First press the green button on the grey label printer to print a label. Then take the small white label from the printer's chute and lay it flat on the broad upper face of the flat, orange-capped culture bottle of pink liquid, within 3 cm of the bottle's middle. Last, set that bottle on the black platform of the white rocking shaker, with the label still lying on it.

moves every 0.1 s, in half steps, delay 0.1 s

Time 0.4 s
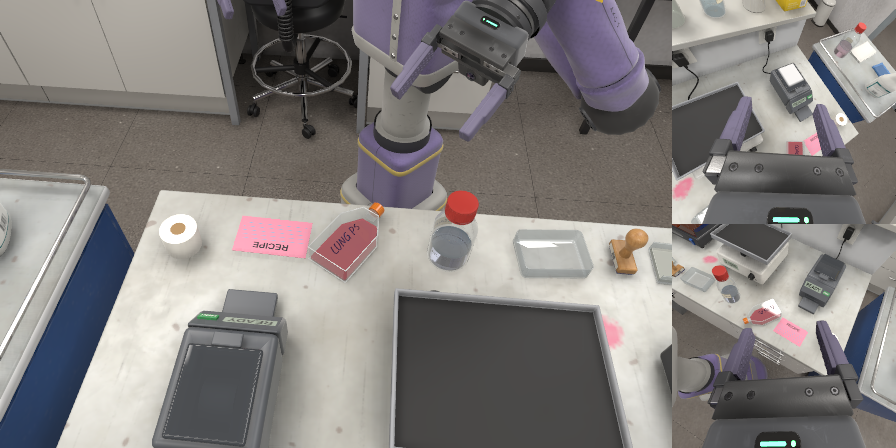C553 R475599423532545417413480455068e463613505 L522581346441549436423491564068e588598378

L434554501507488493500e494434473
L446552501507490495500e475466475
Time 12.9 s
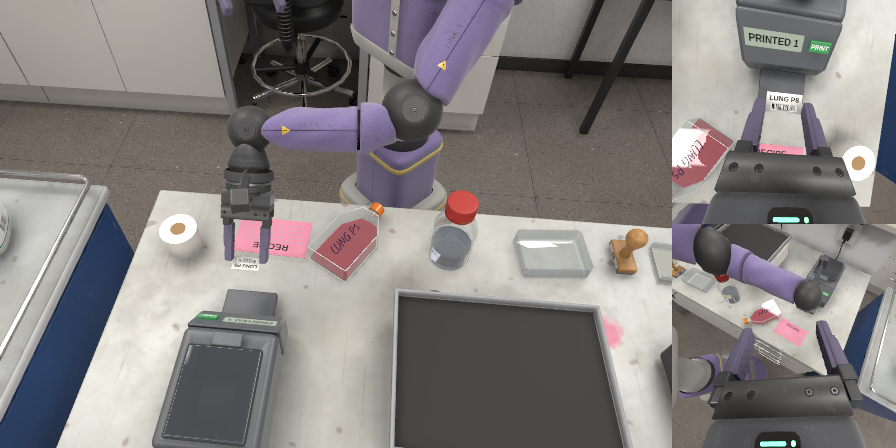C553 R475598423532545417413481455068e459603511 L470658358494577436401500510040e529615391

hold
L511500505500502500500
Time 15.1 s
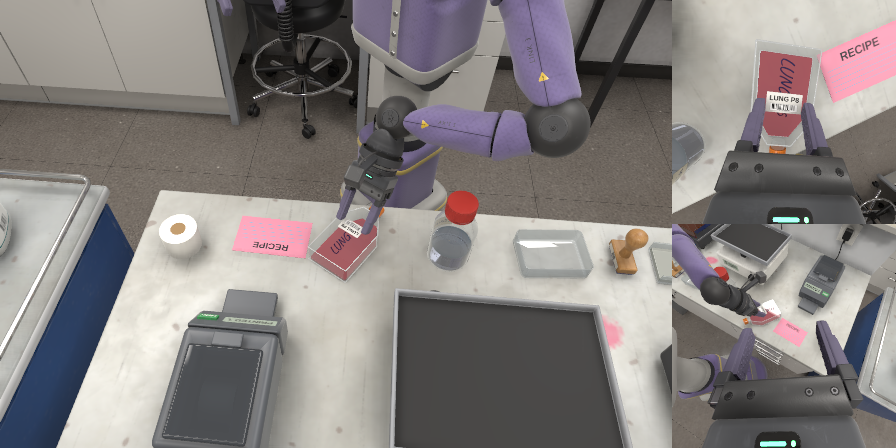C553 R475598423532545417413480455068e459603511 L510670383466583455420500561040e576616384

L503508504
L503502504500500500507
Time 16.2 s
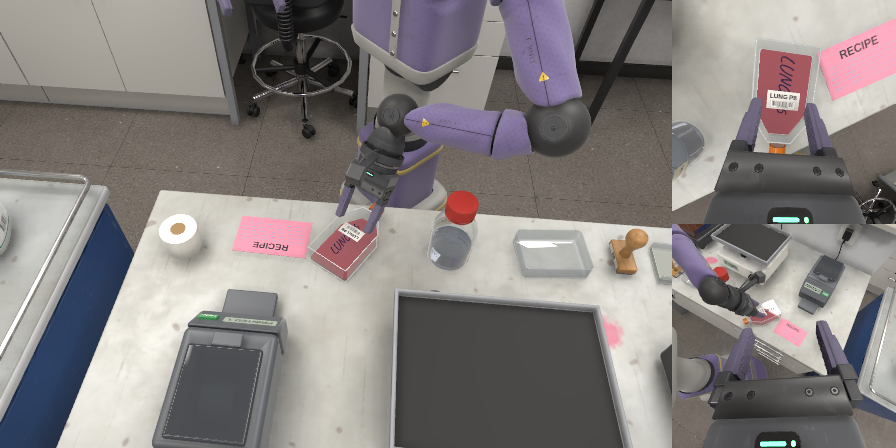C553 R475598423532545417413480455068e459603511 L512667386465582454421500561044e577615385

L539494547491500507500
L537500550491500507500
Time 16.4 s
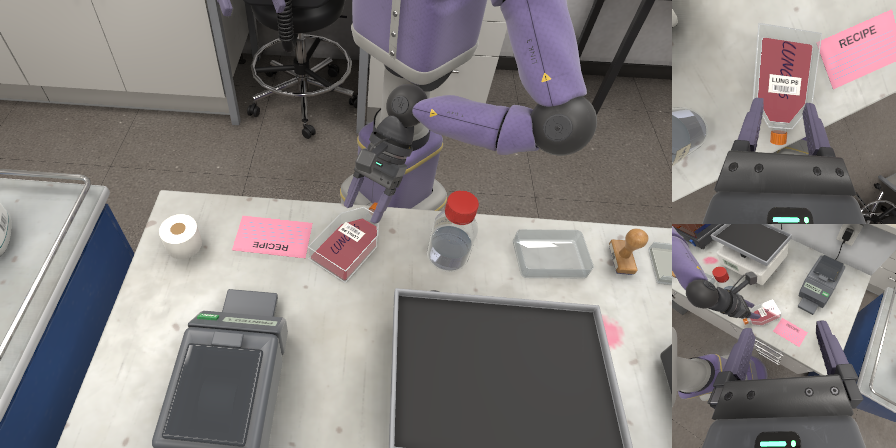C553 R475598423532545417413480455068e459603511 L515667390463580452421500561044e580616387

L529502538493500505500
L519502524496500503500
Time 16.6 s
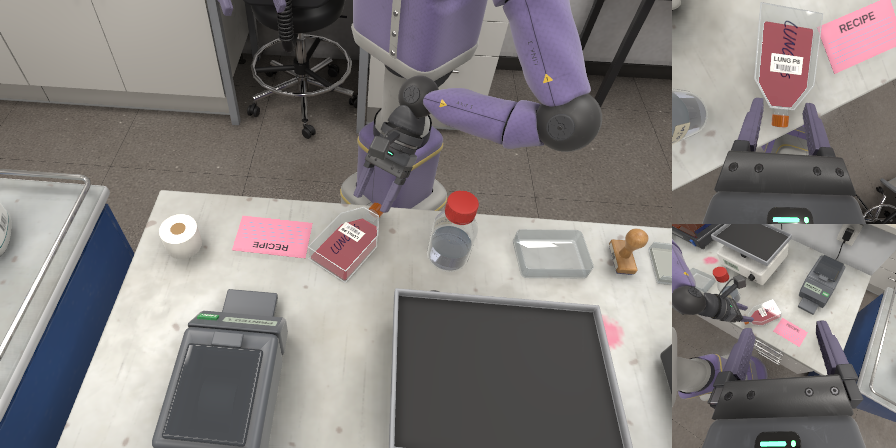C553 R475597423532545417413480455068e459603511 L519667394462577449421500561044e582617389

L510502511
L503500504
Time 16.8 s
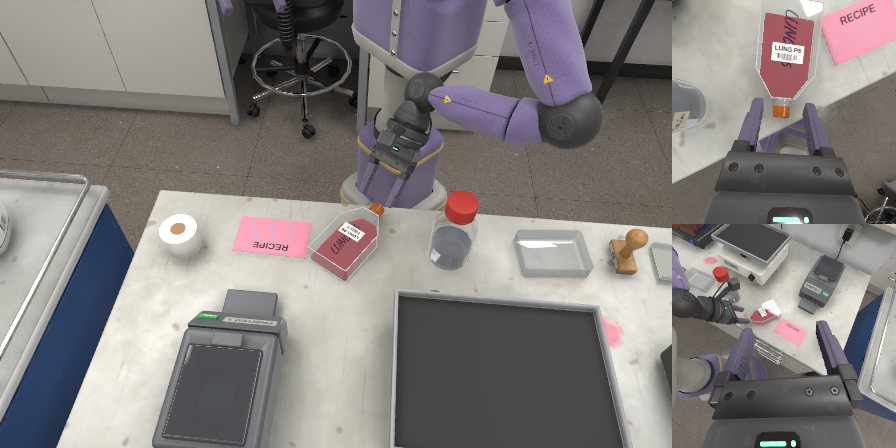C553 R475598423532545417413480455068e459603511 L520667396461577449421500561044e583617390

hold
hold
L504514503498500502500
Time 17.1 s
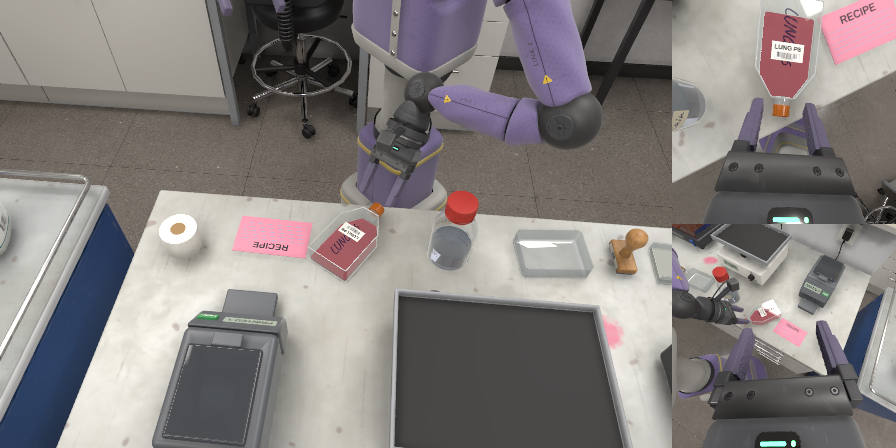C553 R475598423532545417413480455068e459603511 L520667396461577449421500561044e583618390

L504530503
L502538502
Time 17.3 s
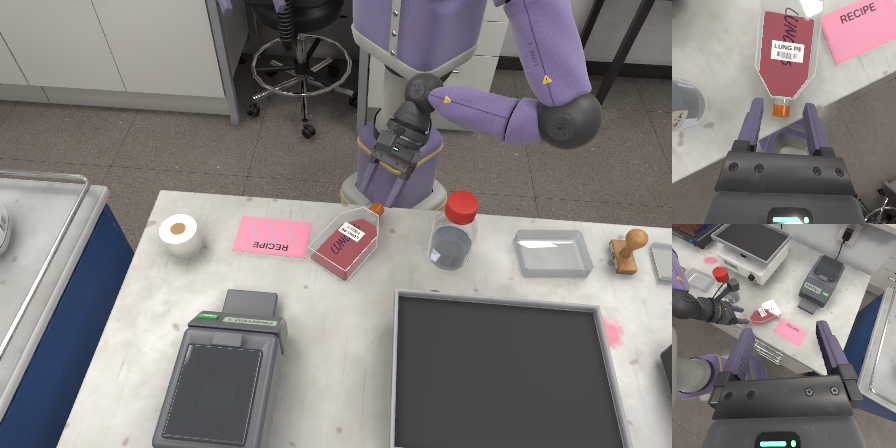C553 R475598423532545417413480455068e459603511 L520671396461576449421500561044e583618391

L502540500
L502532500
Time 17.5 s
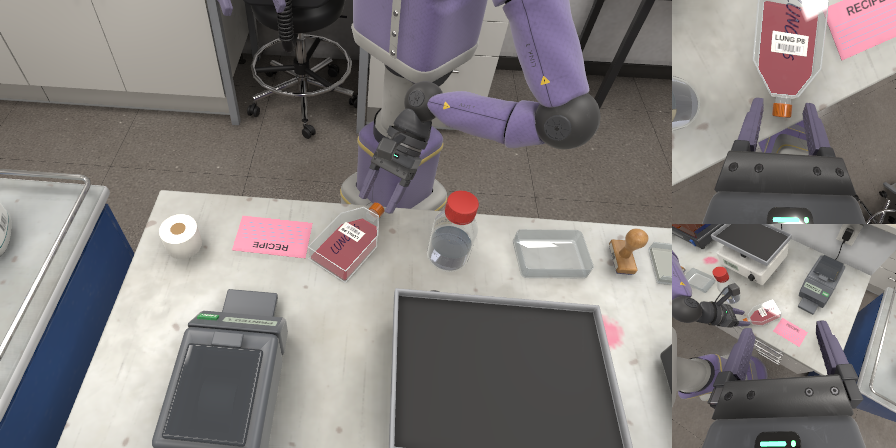C553 R475598423532545417413480455068e459603511 L520674396461576448421500561044e582620392

L500522500
hold
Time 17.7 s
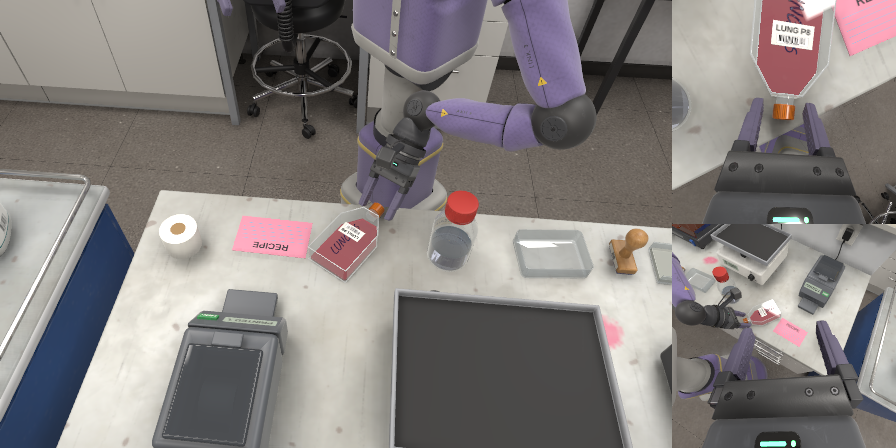C553 R475598423532545417413480455068e459603511 L520678396461576449421500561044e582620393

L502502500
hold
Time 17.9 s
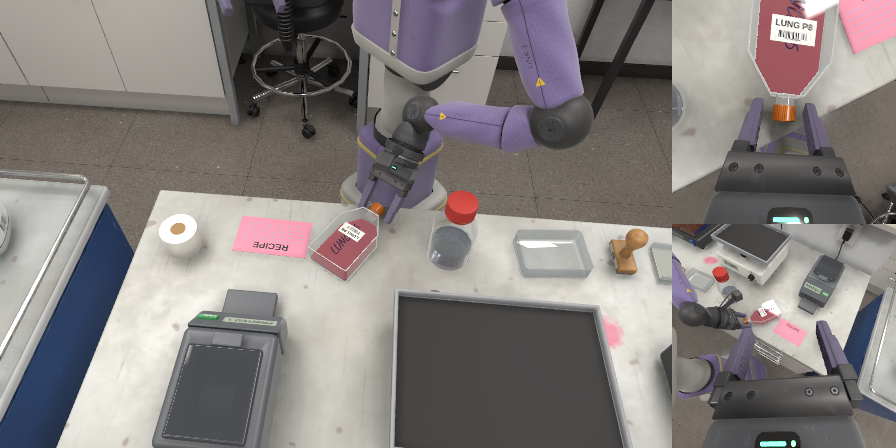C553 R475598423532545417413480455068e459603511 L520678396461576449421500561044e582620393

hold
L502498502500500500471
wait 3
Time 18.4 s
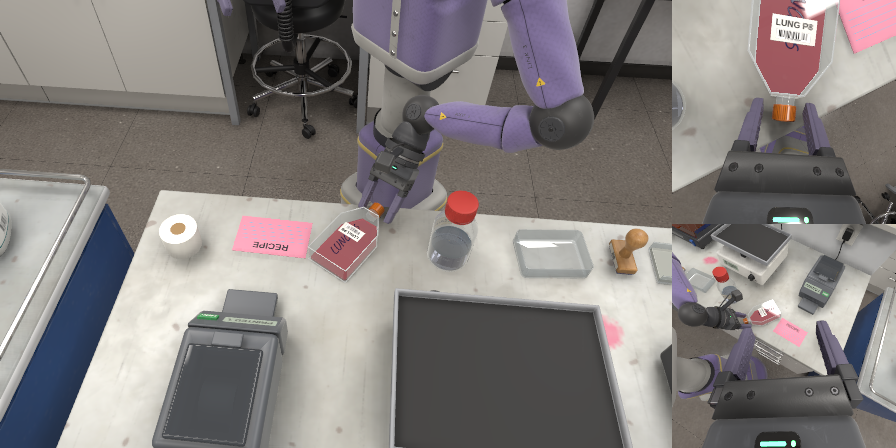C553 R475598423532545417413480455068e459603511 L520678396461576449421500561040e582620393

hold
hold
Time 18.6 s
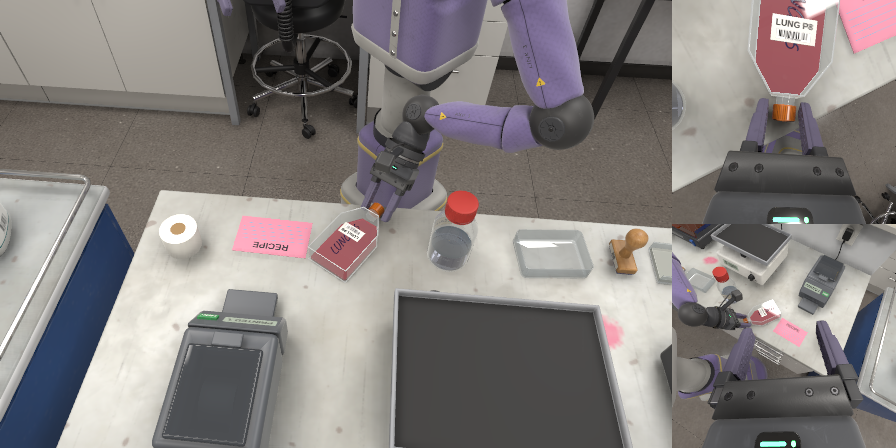C553 R475598423532545417413480455068e459603511 L520678396461576449421500561021e582620393

hold
hold
L502496502500500500492
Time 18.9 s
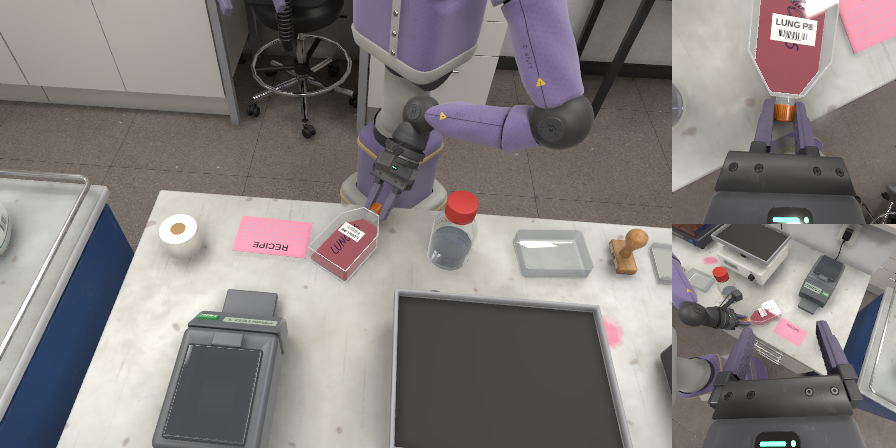C553 R475598423532545417413480455068e459603511 L520678396461576449421500561021e582620393

L502486500
L499470496
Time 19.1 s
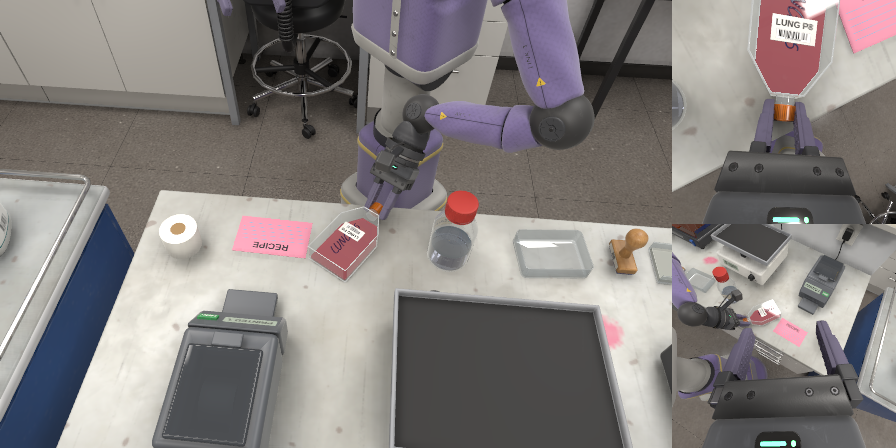C553 R475598423532545417413480455068e459603511 L520676396461577449421500561020e582620392

L498454482498496500500
L493442465498492500500
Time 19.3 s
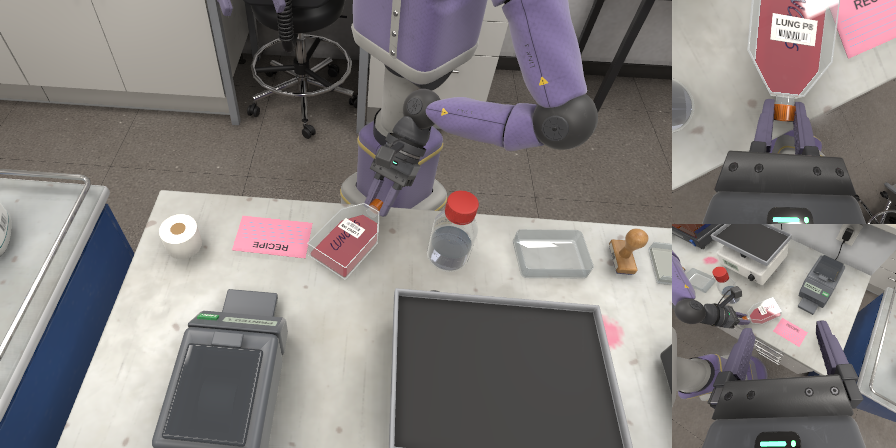C553 R475598423532545417413480455068e459603511 L519671393462576448419500559020e583618391

L491434451500490500500
L488426443500488502500
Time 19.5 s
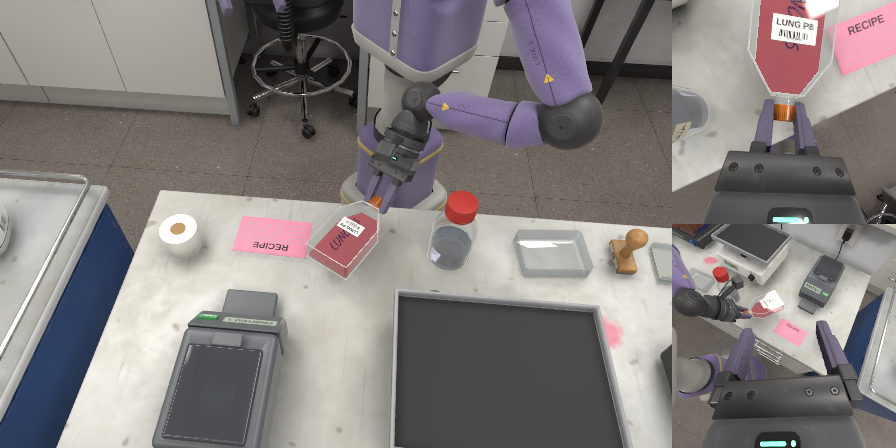C553 R475598423532545417413480455068e459603511 L518663387464577447417500556020e583615387

L488422439498486502500
L490424437498486500500
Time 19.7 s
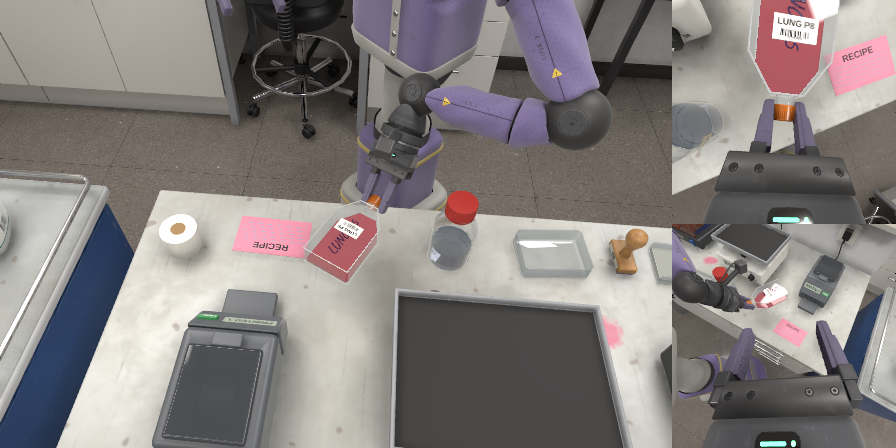C553 R475598423532545417413480455068e459603511 L516655380467577445414500551020e582611383

L497428434498486500500
L509434430498484500500
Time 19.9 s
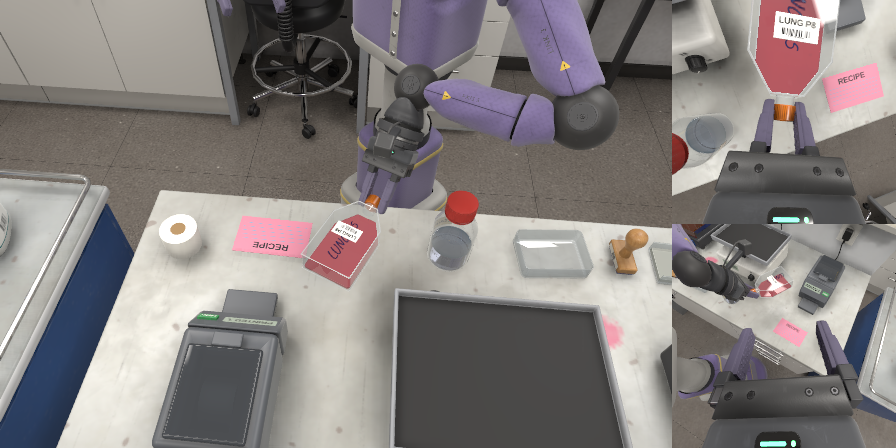C553 R475598423532545417413480455068e459603511 L516647372470577443411500546020e582606379

L527448428498484500500
L541464430500484500500
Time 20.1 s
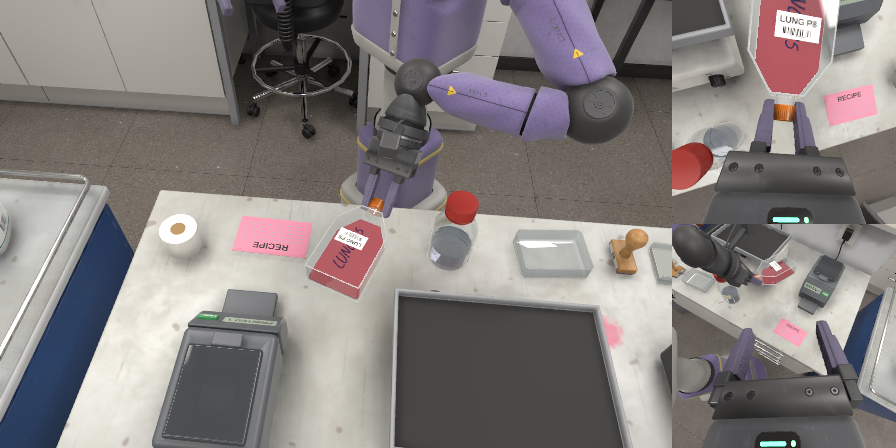C553 R475598423532545417413480455068e459603511 L519643366473577442409500542020e584599377

L556480432500482500500
L564492435498482500500
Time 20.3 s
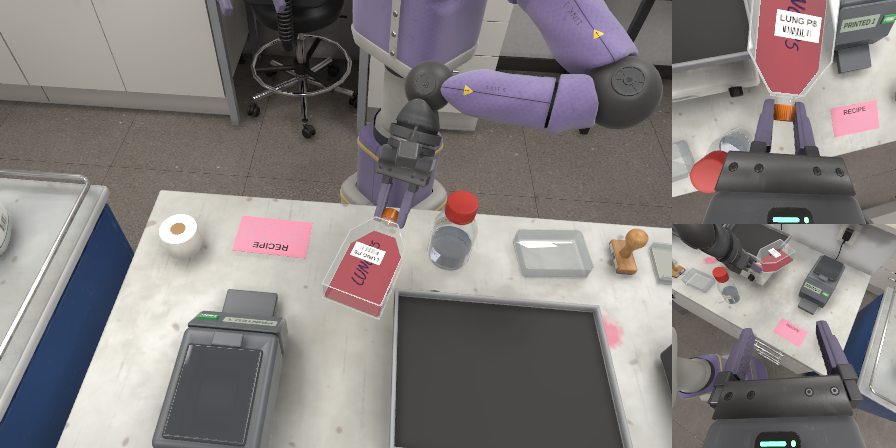C553 R475598423532545417413480455068e459603511 L524641359477577440407500536020e589591375

L566498437498484500500
L566498437498484500500
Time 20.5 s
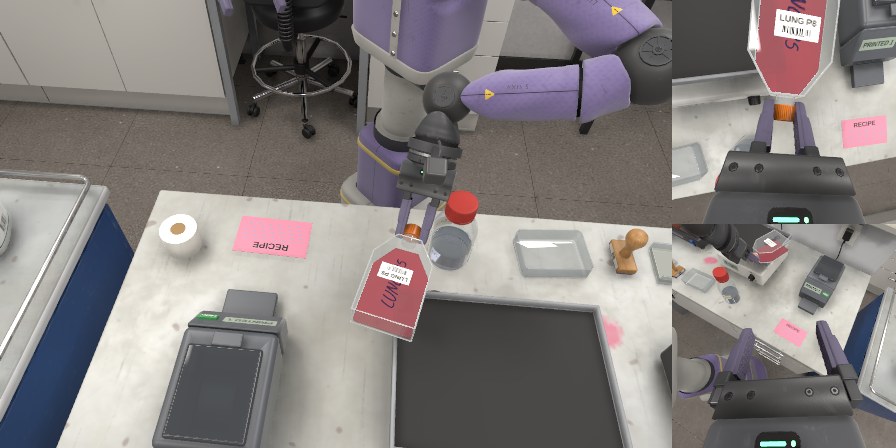C553 R475597423532545417413480455068e459603511 L533641349481577439404500529020e592582376

L567498439500484500500
L567498441500484500500
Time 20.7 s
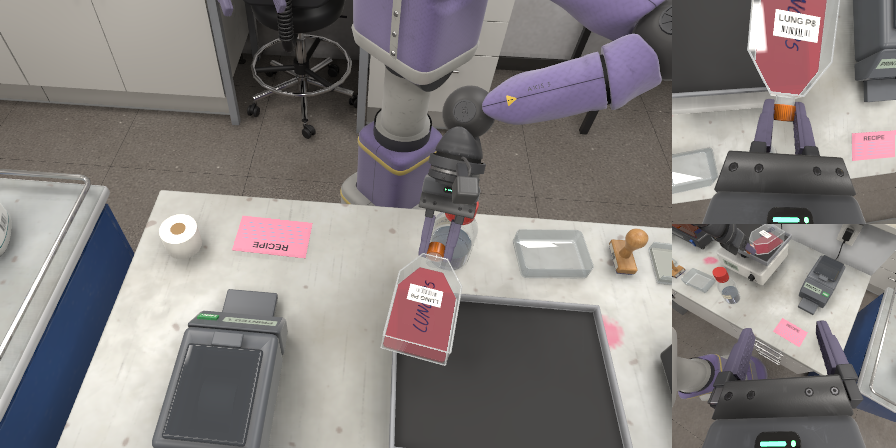C553 R475598422532545417413480455068e459603511 L539641344484577438403500525020e594574376

L567498441498484500500
L565498441498484498500
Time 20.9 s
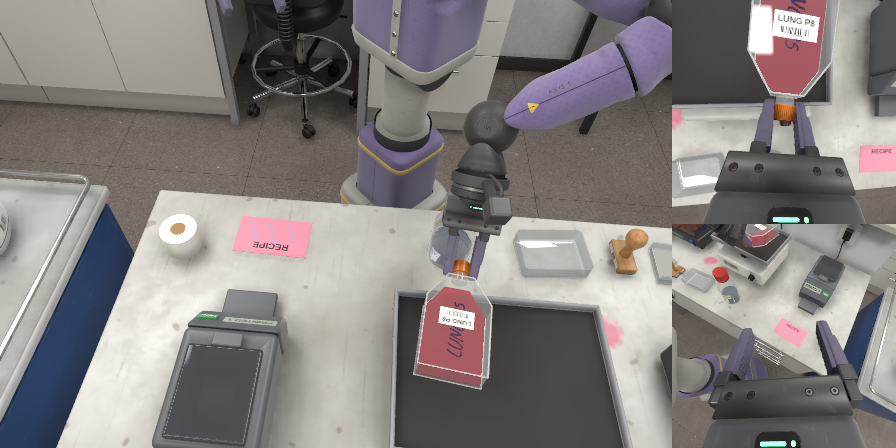C553 R475598422532545417413480455068e459603511 L548641335488577437402500517020e594569377

L560502448500484498500
L547508459500488500500
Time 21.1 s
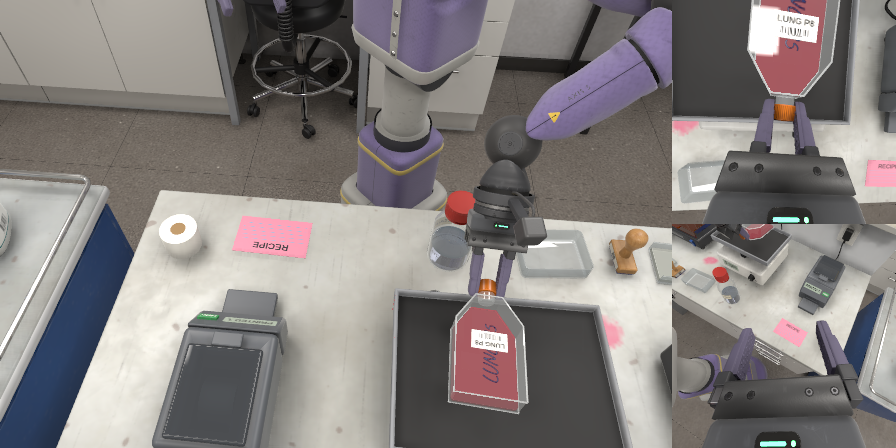C553 R475597422532545417413480455068e459603511 L553641331492577437401500513020e595567378

L527518478498494500500
L509522495
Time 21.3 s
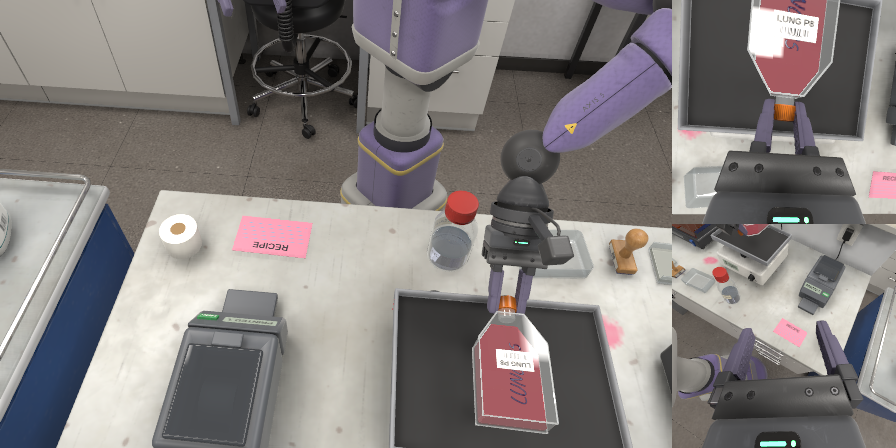C553 R475597422532545417413480455068e459603511 L556644327493577436401500510020e595568378

L503514504
hold
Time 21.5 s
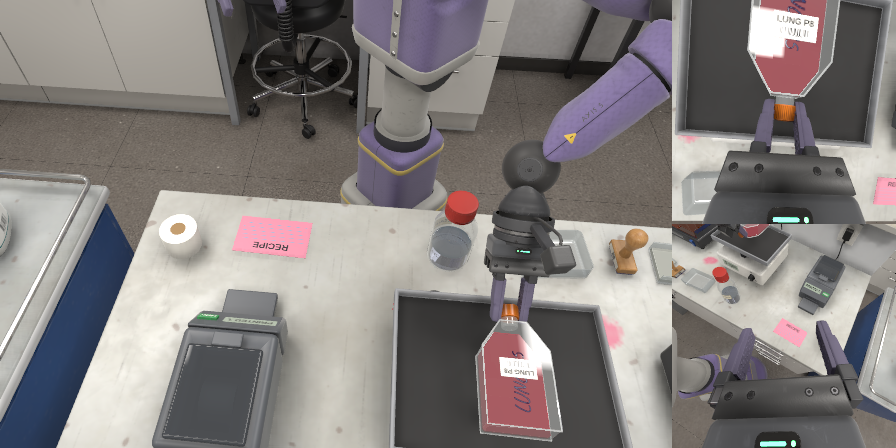C553 R475597422532545417413480455068e459603511 L556645327493577436401500510020e594569377

hold
hold
hold
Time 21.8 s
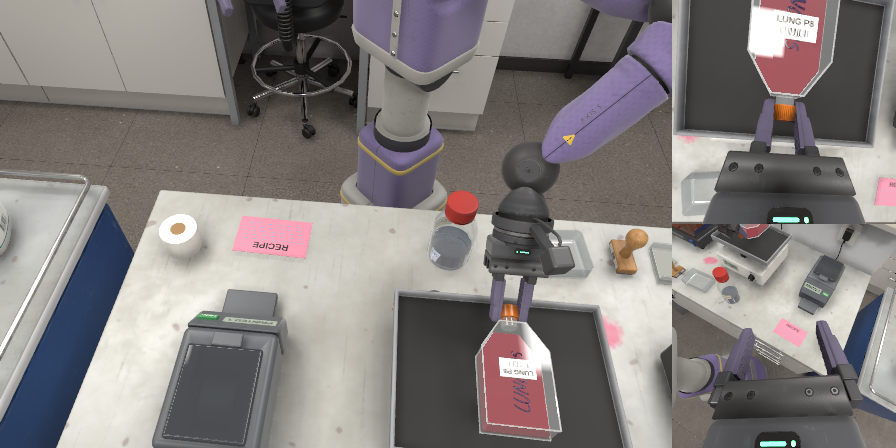C553 R475598422532545417413480455068e459603511 L556645327493577436401500510020e594569377

hold
L499498504
L497498506
hold
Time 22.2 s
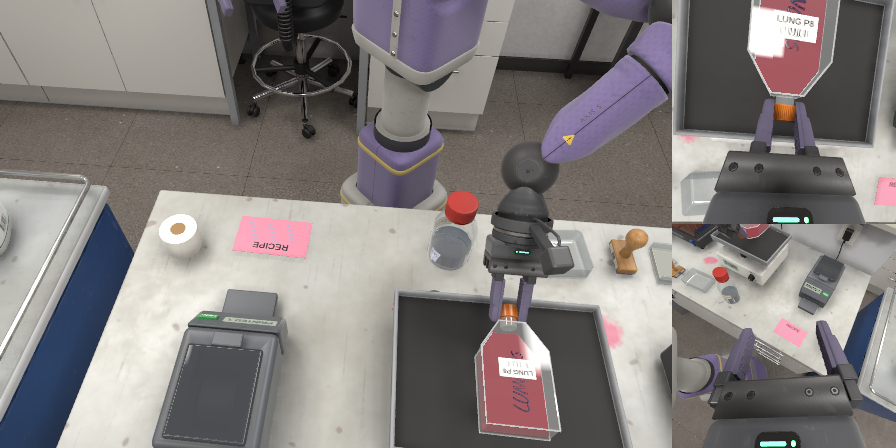C553 R475597422532545417413480455068e459603511 L556645328493577436401500510020e594570377

L501496504
hold
hold
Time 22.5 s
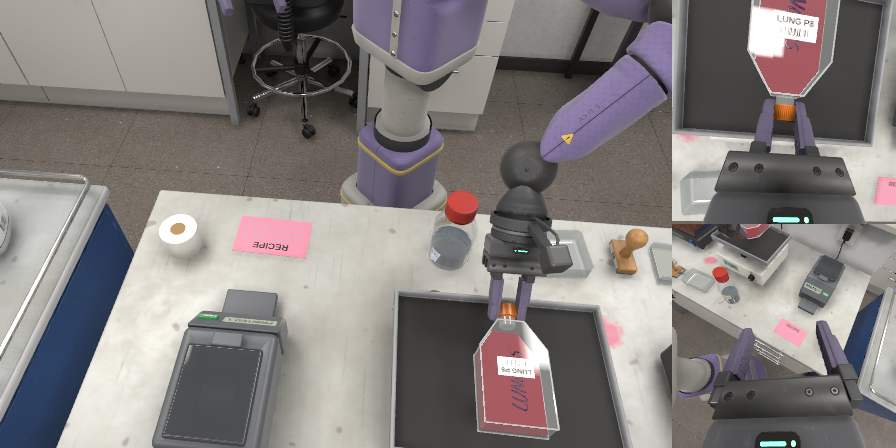C553 R475598422532545417413480455068e459603511 L556645328493577436401500510020e594570377

L501512506
L499524506500498500500
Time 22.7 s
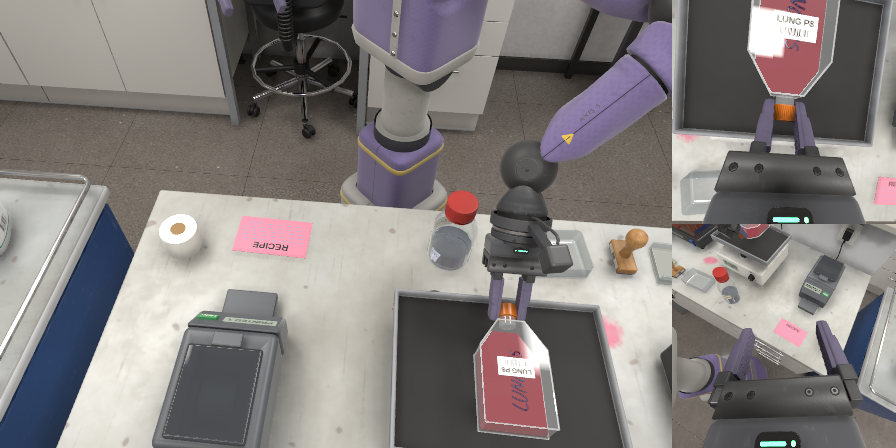C553 R475598422532545417413480455068e459603511 L556647328493577436400500510020e594571377

L499524506
L501516506
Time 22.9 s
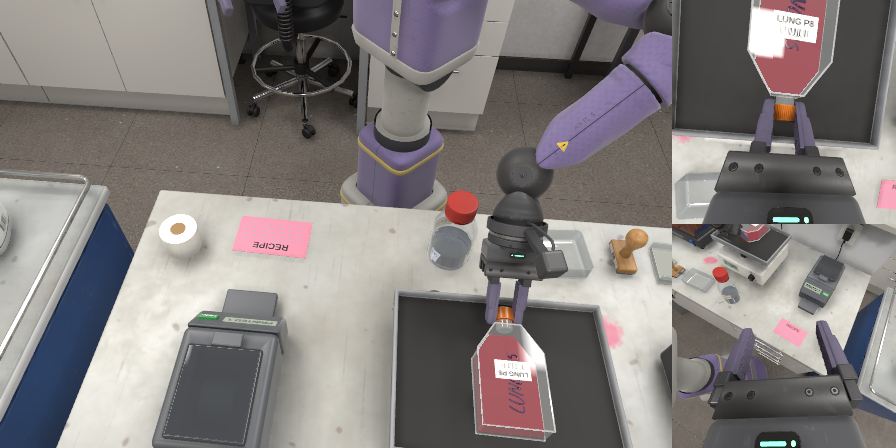C553 R475598422532545417413480455068e459603511 L555650328494577436400500509020e594574377

L503508504
L501502504500500500526
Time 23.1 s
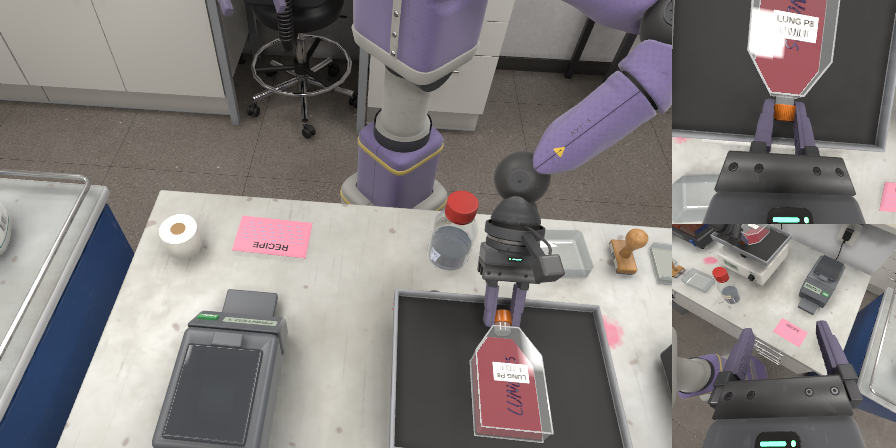C553 R475597422532545417413480455068e459603511 L556650328494576436400500509020e594574377

hold
hold
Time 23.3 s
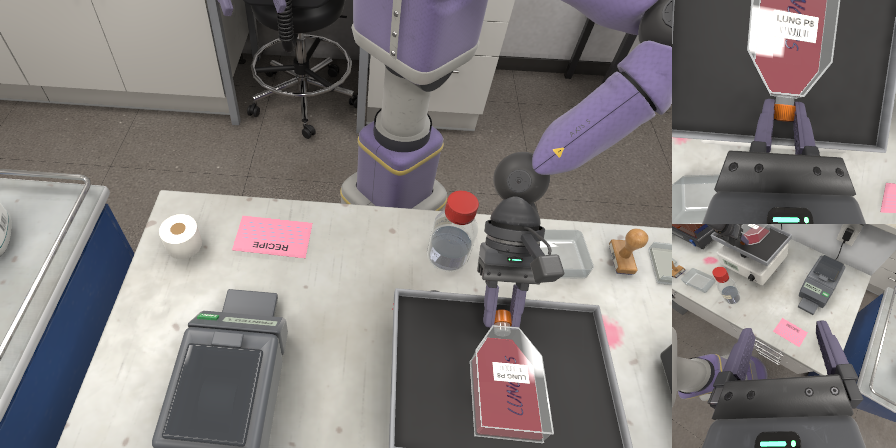C553 R475598423532545417413480455068e459603511 L556651328494577436400500509031e594575377

hold
hold
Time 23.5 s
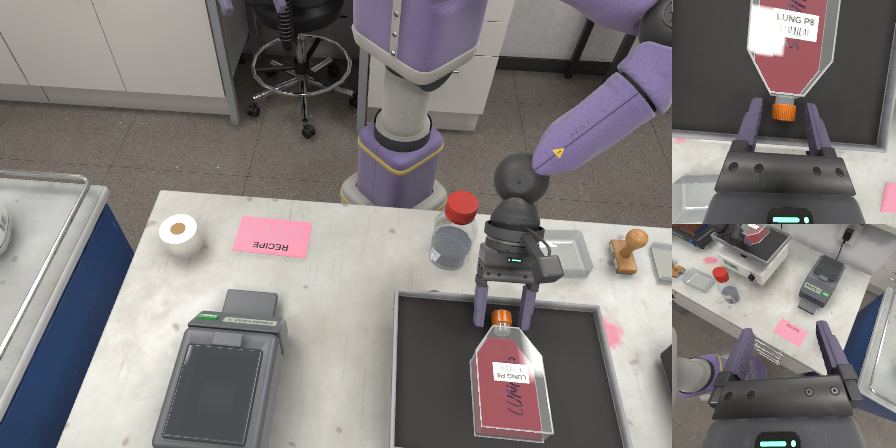C553 R475597422532545417413480455068e459603511 L556651328494577436400500509046e594575377

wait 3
L500484502
L501468504
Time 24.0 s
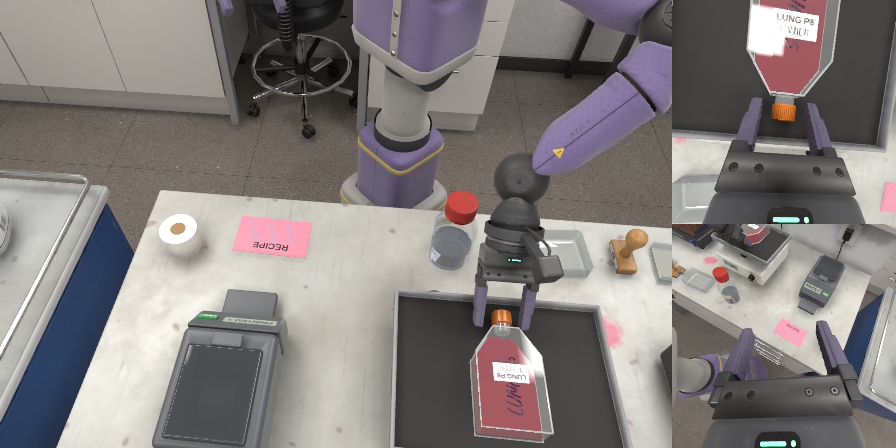C553 R475598422532545417413480455068e459603511 L555649328494577436400500509046e594574377

L501452506
L501438510500500500522
